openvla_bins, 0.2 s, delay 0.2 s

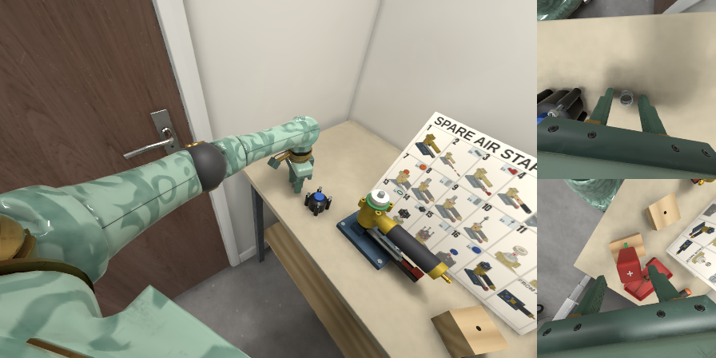R 451 249 197, -1 69 73, 12 -72 68, 66. L 87 17 744, 0 68 73, -28 -70 65, 40. Base. Camera 570, 0 -68 -73

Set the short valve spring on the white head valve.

128 128 128 128 128 128 154 128 125 124 128 128 128 39 128 128 128
